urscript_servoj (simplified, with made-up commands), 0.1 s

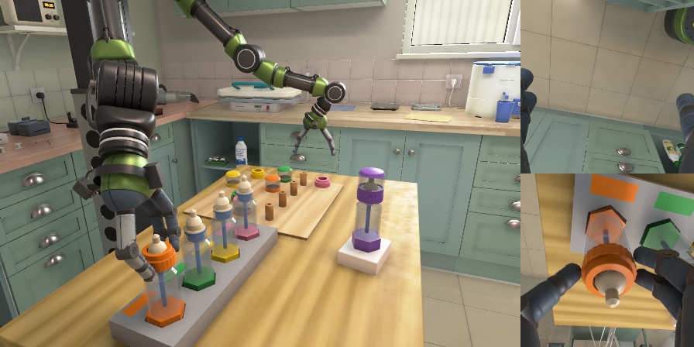R joints 51 31 68 -13 -61 -142, 491 -723 995, 19 5 -98, -13 99 2, 47, tips 0 -33 145, 12 32 146, -12 31 147. L joints 0 39 36 0 -116 0, 601 220 896, 0 0 -100, -100 0 0, 126, tips 0 75 145, 12 -74 147, -12 -74 147. Torso joints 765. Base. Camera 748 -1087 1262, -26 91 -33, 96 26 -2
right: servoj([0.8912, 0.5334, 1.1882, -0.2297, -1.0598, -2.4792])
right: rq_move(160)
right: set_thumb([0.000, -0.033, 0.145])
right: set_index([0.012, 0.032, 0.146])
right: set_middle([-0.012, 0.031, 0.147])
left: servoj([0.0000, 0.6858, 0.6361, -0.0004, -2.0208, -0.0001])
left: rq_move(0)
left: set_thumb([0.000, 0.075, 0.145])
left: set_index([0.012, -0.074, 0.147])
left: set_middle([-0.012, -0.074, 0.147])
set_torso([0.765])
set_base([0.000, 0.000, 0.0000])

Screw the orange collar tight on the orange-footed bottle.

right: servoj([0.8982, 0.5311, 1.1894, -0.1910, -1.0428, -2.5415])
right: rq_move(176)
right: set_thumb([0.000, -0.029, 0.145])
right: set_index([0.012, 0.027, 0.146])
right: set_middle([-0.012, 0.027, 0.147])
left: servoj([0.0005, 0.6868, 0.6339, -0.0007, -2.0195, -0.0005])
set_base([0.000, 0.000, 0.0002])
